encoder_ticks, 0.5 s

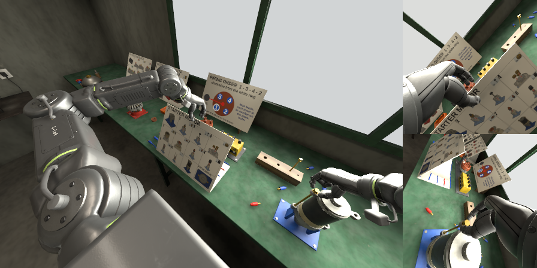R joints 113 50 -124 116 93 -33 6, 479 -115 248, 0 -1 -100, 54 84 0, 8, tips 14 25 104, 13 55 105, 5 37 58, -8 35 52, -18 34 47. L joints 110 90 -101 122 80 -63 25, 454 357 317, 0 0 -100, -98 18 0, 33, tips 12 -16 105, 20 -62 105, 5 -63 106, -8 -34 55, -18 -33 50. Torso joints 753. Base. Camera 116 53 666, 55 45 -70, 64 -77 0
3338,2614,638,3370,3102,1673,2119,8,14,25,104,13,55,105,5,37,58,-8,35,52,-18,34,47,3296,3070,895,3438,2954,1333,2336,33,12,-16,105,20,-62,105,5,-63,106,-8,-34,55,-18,-33,50,753,0,0,2048

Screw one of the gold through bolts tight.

3337,2613,637,3370,3096,1674,2130,3,12,28,104,13,52,105,5,37,62,-8,34,55,-17,33,50,3296,3070,895,3438,2954,1333,2336,34,12,-16,105,20,-62,105,5,-63,106,-8,-34,55,-18,-33,50,752,0,0,2048
